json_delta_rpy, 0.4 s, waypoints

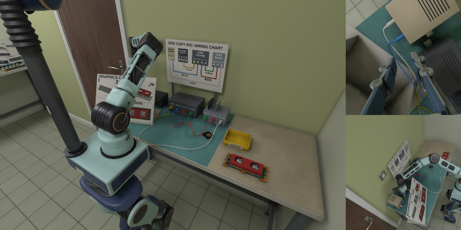R 546 351 1032, 4 14 -99, 95 -31 -1, 30. Base. Camera -299 -495 1527, 70 45 -56, 53 -85 -2

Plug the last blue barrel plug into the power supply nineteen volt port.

{"arm": {"position": {"x": -4.1, "y": -26.6, "z": -0.2}, "rotation": {"roll": 3.0, "pitch": -0.8, "yaw": 31.5}}}
